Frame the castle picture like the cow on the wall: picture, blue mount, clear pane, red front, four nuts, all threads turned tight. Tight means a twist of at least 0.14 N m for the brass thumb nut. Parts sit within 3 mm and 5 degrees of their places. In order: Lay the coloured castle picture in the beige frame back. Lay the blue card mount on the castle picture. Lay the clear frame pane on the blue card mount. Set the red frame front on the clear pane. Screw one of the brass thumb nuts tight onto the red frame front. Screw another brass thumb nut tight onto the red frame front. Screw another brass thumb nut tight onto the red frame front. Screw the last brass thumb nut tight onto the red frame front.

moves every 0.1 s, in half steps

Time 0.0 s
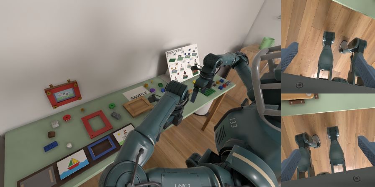C540 R585627397500600500573500568110e646588438 L531626338500600501573499568110e492583274

hold
L494504504500496500500
L484510508500488500500
L466522518500472500500
L446536527500456500500
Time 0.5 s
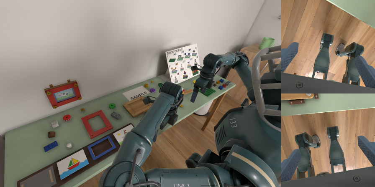C540 R585627397500600500573500568110e646588438 L526629341500600501562499578110e491584274

L432546535500446500500
L424550541500440500496
L420552543500436502500e494516514
L418554543500434502500e496512522
L418554543500434502500e496512530
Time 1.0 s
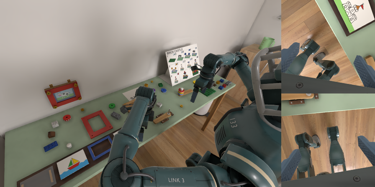C540 R585627397500600500573500568110e646588438 L505643352500600500509500600106e490590277

L418554545500434502500
L420554543500434502500
L420558545500434502497
L426562541500440502500
L436566535502450502500
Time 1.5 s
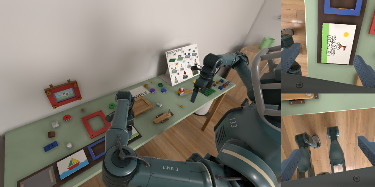C540 R585627397500600500573500568110e646588438 L484659363500600499453501588103e488595288

L458560524502466502500
L478548514502482502500
L494528506
L500510502500498500500
hold
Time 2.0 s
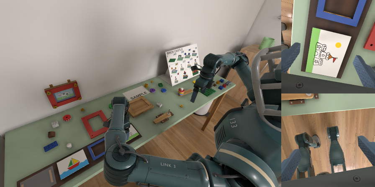C540 R585627397500600500573500568110e646588438 L480667366500600500442500582103e488600292

hold
L500502500
L500516502502502500500
L500530502
L500542502e500512506
L500544502502500500500e500512506
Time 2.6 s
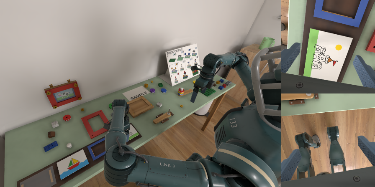C540 R585627397500600500573500568110e646588438 L480673366500600501443500582103e488602293

L502538502
L502528500
L500516500
hold
L500500500
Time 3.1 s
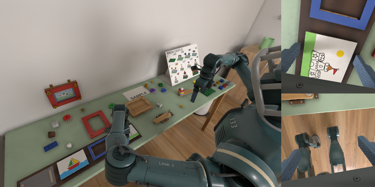C540 R585627397500600500573500568110e646589438 L480679366500600501443499582103e488604293

L500500500500500500484
hold
hold
hold
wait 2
L500490500
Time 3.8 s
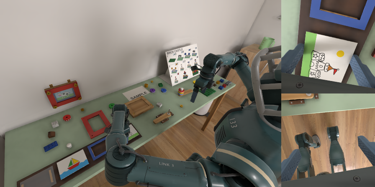C540 R585627397500600500573500568110e646589438 L480679366500600501443499582090e488604293

L500476500
L500456500
L500440500
L500430500
L500432500
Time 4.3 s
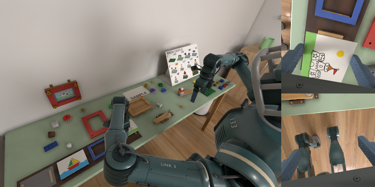C540 R585627397500600500573500568110e646589438 L480665366500600502443499582090e488599292

L500450500
L500470500
L500486500
hold
hold
hold
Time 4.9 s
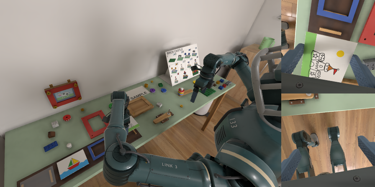C540 R585627397500600500573500568110e646589438 L480659366500600501443499582090e488597291

B503501499
B513503495
L498502500 B526505490
B540507485
B550509481
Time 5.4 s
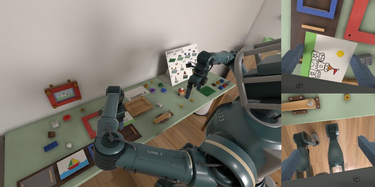C540 R578627405500600500575500566110e641589443 L472659378500600502446499584090e480597300

B558511478
B561512477
B560512478
B556511479
B548509481
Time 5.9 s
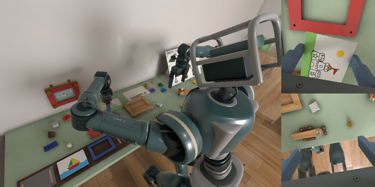C540 R559627428500600500581500559110e625589460 L451660410500600501453499588090e453597331

B539507485
B527505490
B513502495
hold
hold
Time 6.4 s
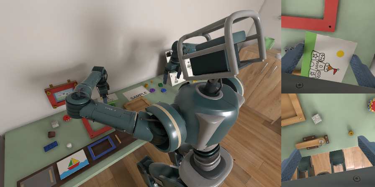C540 R555627435500600500582500557110e620589467 L446659420500600501455499589090e444597344

hold
hold
hold
L512500502
L528500504500498500500
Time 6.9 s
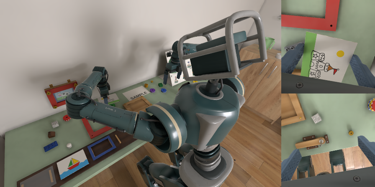C540 R555627435500600500582500557110e620589467 L448659420500600501455499589090e444597344

L554500509500494500500
L578498513500492500500
L598500517500492500500
L610500519500490500500
L614500517500490500500e521486552
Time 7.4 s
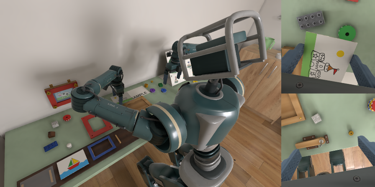C540 R555627435500600500582500557110e620589467 L472659423500600501448499586090e446595351

L614502517500490500500
L608512517500490500500
L600524515498490500500
L578540513498492500500
L552550509
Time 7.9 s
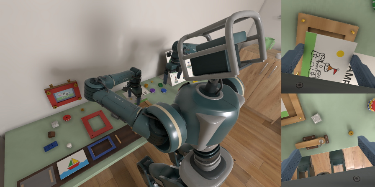C540 R555627435500600500582500557110e620589467 L497666427499600500441500581090e454595366

L526548504502498498500
L508534502
L500518500
L500506500500500500500
hold
hold
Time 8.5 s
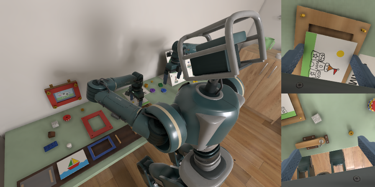C540 R555627435500600500582500557110e620589467 L499672427500600500441500581090e455599369

L496506496
L494512494
L494518494
L494520494
L496518496
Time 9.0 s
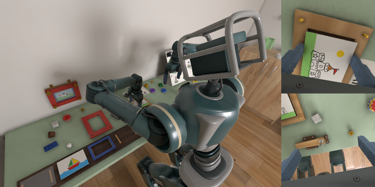C540 R555627435500600500582500557110e620589467 L498676426500600500441500581090e454601368

L498514498
L500508500
hold
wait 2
L502500500
hold
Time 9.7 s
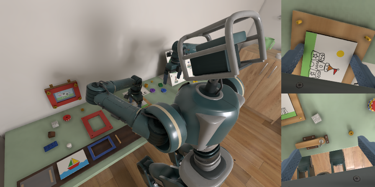C540 R555627435500600500582500557110e620589467 L498678426500600500441500581090e454602368

hold
hold
L500500500500502500512
hold
hold
hold
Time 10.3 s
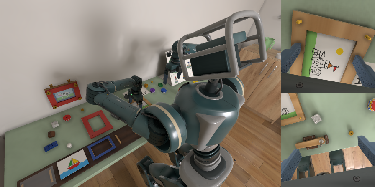C540 R555627435500600500582500557110e620589467 L498678426500600500442500581102e454602368

hold
hold
L498486500
L498468498e500476496
L492442486
L482422468
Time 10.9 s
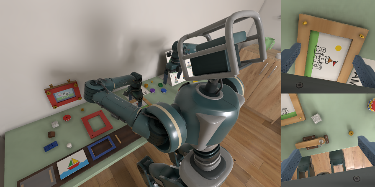C540 R555627435500600500582500557110e620589467 L497669424500600501442500581102e453598366

L463428440
L449448413
L441476397
L439492393
L437500391e477510368
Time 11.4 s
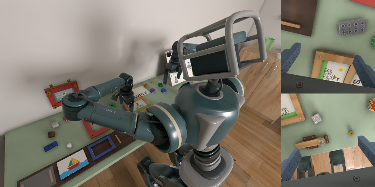C540 R555627435500600500582500557110e620589467 L482659400500600501442499581102e443594339

L435500389498500500500e489516362
L437502389e501528358
L437502391e515536356
L437502389496502500500e529542358
L437502389
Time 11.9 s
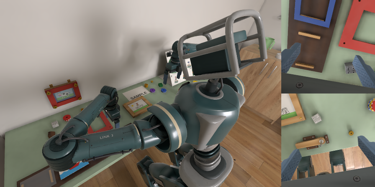C540 R555627435500600500582500557110e620588467 L467659373500600501442499581102e446601301

L437504391
L439508393e571552387
L445520403498500500500
L455532422
L472534454
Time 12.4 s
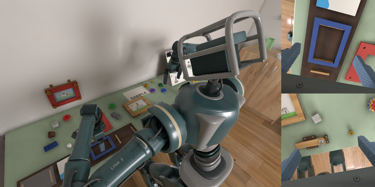C540 R555627435500600500582500557110e620589467 L451664346500600500442500582102e462613273

L488532480
L496520494
L498506500500500500500
L500500500
hold
L500502500
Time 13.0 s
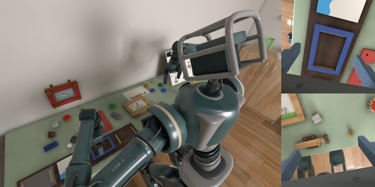C540 R555627435500600500582500557110e620589467 L451668345500600500442500582102e465614271

L498508500
L494518500
L490532500502502500500
L488542500
L492538500
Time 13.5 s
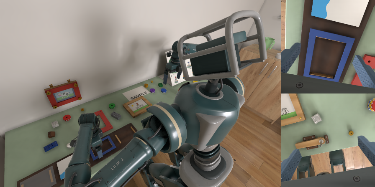C540 R555627435500600500582500557110e620589467 L449674345500600501443499582102e464613271

L496528502e498506502
L498522500e498506504
L498518500
L500510500
hold
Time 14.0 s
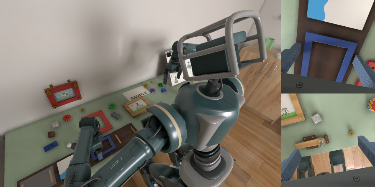C540 R555627435500600500582500557110e620589467 L448680345500600501443499582102e464614272

L500500500
L500500500500500500486
hold
hold
hold
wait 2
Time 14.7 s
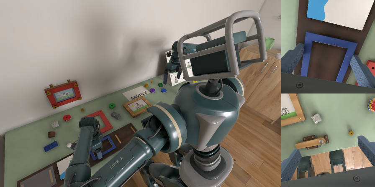C540 R555627435500600500582500557110e620589467 L448680345500600501443499582090e464613272

R512506506500502500500 L500486500
R528512516500504500500 L502468502
R552522531500508500500 L508442512
R574532543500512500500 L516422524
R591540553500514500500 L531422552
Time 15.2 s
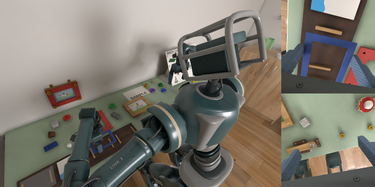C540 R567633442500600500586500551110e634594465 L450666349500600501443499582090e463613273

R599544557500514500500 L547436578
R601546559500514500500 L559464595500500500500
R601546559500516500500 L563486603
R603546559500516500500 L565498605e443450623
R599544557500516498500 L565500605500498500500e455448632
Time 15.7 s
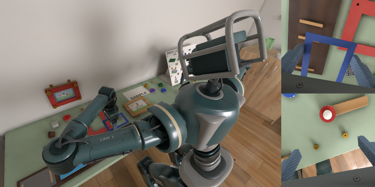C540 R595645458499600499592501539110e665604449 L467659375500600500443500582090e446602299

R593542553502516498500 L565500605e471454642
R582536547502512500500 L565502605e485464640
R562526535500510500500 L565502607e499472640
R536516520 L565500605e511478632
R516508510 L565500607502498498500e523484628
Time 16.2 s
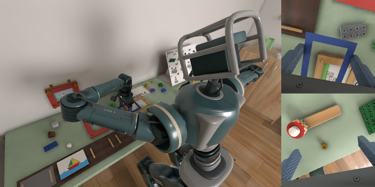C540 R612653467500600500595500530110e678607434 L485659402500600500442500582090e443593337

L565502603e533490620
R500500500 L563510601
L559520597
R500500500 L547538576
L531552554
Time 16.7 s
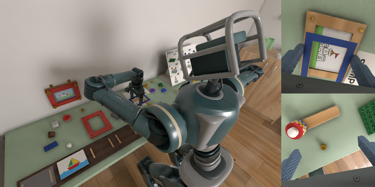C540 R612653468500600500595500530110e678607434 L501665426501600500442501581090e454594366

L514550528
L502538510
L498520502
hold
L500500500
hold
L498500498
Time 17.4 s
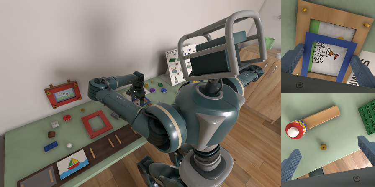C540 R612653467500600500595500530110e678607434 L502672428501600500442500581090e456598371

L494506496
L488512492
L484518488
L484520488
L488520492
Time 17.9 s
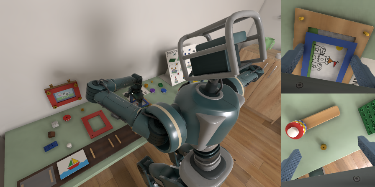C540 R612653467500600500595500530110e678607434 L498675426501600500442500581090e454600368

L496516496
hold
L500502500
hold
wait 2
L500500502498498500500
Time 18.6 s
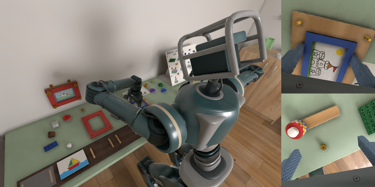C540 R612653467500600500595500530110e678607434 L498678426501600500441500581090e454601368

hold
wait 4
L500500498
hold
hold
hold
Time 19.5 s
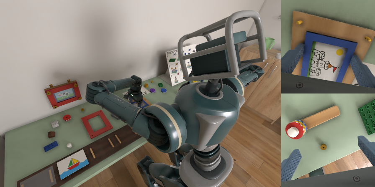C540 R612653467500600500595500530110e678607434 L498678426501600499441501581090e454601368

L500500500500500500512
hold
hold
hold
hold
hold
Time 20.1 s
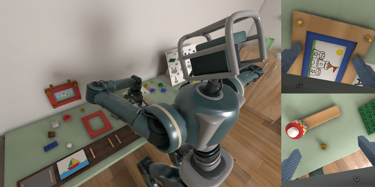C540 R612653467500600500595500530110e678607434 L498678426501600500441501581102e454601368

L500486500
L498466498
L488438488e490460476
L474422470
L453432444
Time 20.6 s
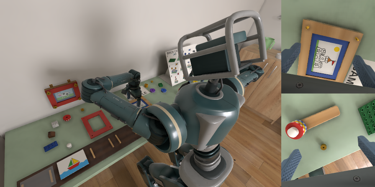C540 R612653468500600500595500530110e678607434 L494664421501600500441501581102e452594363

L433454421500500500500
L421476409
L419492405
L419500403
L419502403e489514370
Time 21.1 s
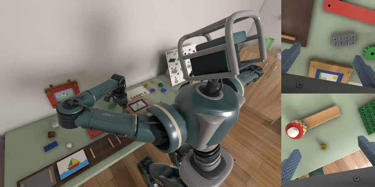C540 R612653467500600500595500530110e678607434 L473659397501600501441500581102e442594331

L417502403
L417500403
L417500401
L419500401
L417500401498500500500
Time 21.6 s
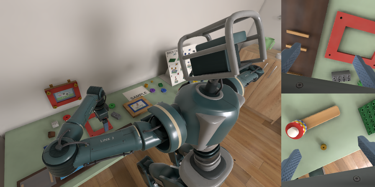C540 R612653467500600500595500530110e678607434 L450659370501600501441500581102e447603297

L419502405
L417502403
L419500403
L419500403498500500500e541528448
L419500405e532526462
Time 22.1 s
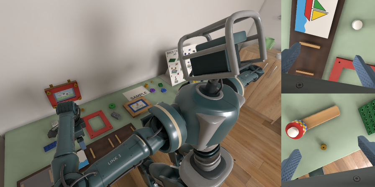C540 R612653467500600500595500530110e678607434 L428659345501600501441500581102e458611277

L417500405e526522472
L417500403
L417500403
L417502403
L417502405
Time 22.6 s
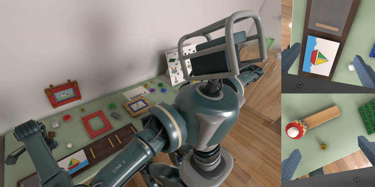C540 R612653467500600500595500530110e678607434 L406660319501600500441500581102e464614271

L419506407e492498508
L427516419498502502500e486498514
L439528435e484492516
L462534462e492494510
L482530484
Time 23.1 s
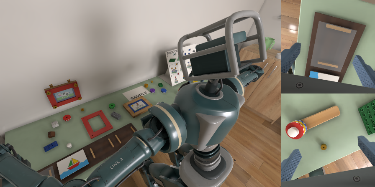C540 R612653467500600500595500530110e678607434 L391666301500600500442500581102e462613274

L494518496
L498506500500500500500
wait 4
L500500502
hold
L500500502
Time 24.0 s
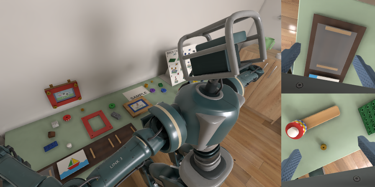C540 R612653467500600500595500530110e678607434 L391668301500600500442500581102e461613274

hold
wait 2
L496508500
L490518502
L486530502502502502500
L484540504
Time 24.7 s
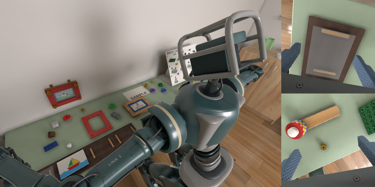C540 R612653467500600500595500530110e678607434 L389672302499600501443499582102e460612276

L488538502
L492528502500502502500
L496522500
L498518500
L500510500
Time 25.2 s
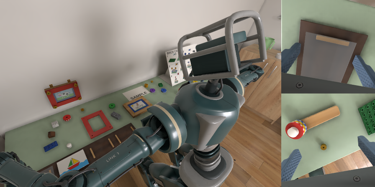C540 R612653467500600500595500530110e678607434 L387679302499600501443499582102e458611278

hold
hold
L500500500500500500486
hold
hold
hold
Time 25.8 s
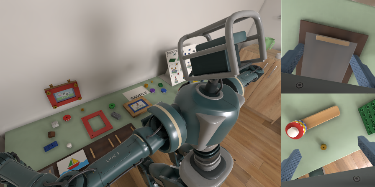C540 R612653467500600500595500530110e678607434 L387679302498600501443499582090e458611278

hold
hold
L500486500
L502468502
L510440510
L522420524
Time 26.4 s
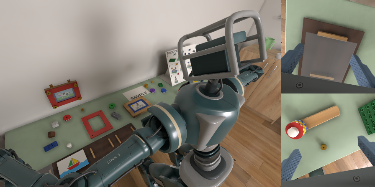C540 R612653467500600500595500530110e678607434 L388673303498600501443498582090e459612276

L542422548e516514484
L563440571500498498500
L575468585
L581490591
L583500593
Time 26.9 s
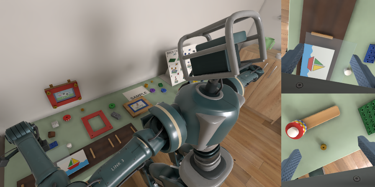C540 R612653467500600500595500530110e678607434 L405659322498600501443499582090e463614273

L585502595e494504508
L585500597
L585500597
L585502595
L583502595
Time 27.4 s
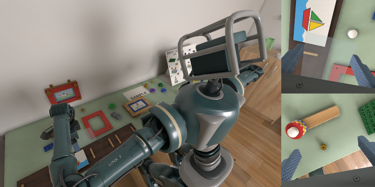C540 R612653467500600500595500530110e678607434 L427659346499600500443499582090e458611278

L583502597500500500500
L585502597
L585502595
L585500597
L583500597e463460600
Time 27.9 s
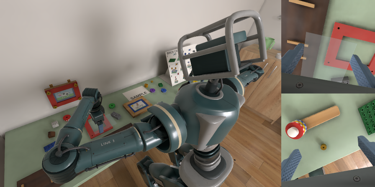C540 R612653467500600500595500530110e678607434 L450659372499600500443499582090e447603297

L583500595e471456610
L583500595502498500500e479462616
L583500593e489470620
L583500595e499472626
L583500595e511478628
